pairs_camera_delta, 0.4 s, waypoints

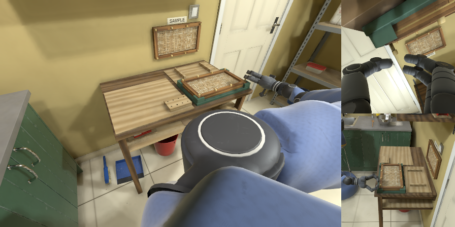R 513 -248 992, -45 -50 74, -80 -13 -58, 24, tips 0 -24 159, 15 23 160, -15 22 160. Base. Head -63 42. Camera 583, 0 -74 -67

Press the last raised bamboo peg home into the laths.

position x=+2 y=-15 z=-22 rotation rx=-3.1 ry=+0.1 rz=-5.7 grip=+1 thumb thumb_x=+0 thumb_y=+0 thumb_z=+0 index index_x=+0 index_y=+0 index_z=+0 middle middle_x=+0 middle_y=+0 middle_z=+0 | head pan=+0.5 tilt=+0.0
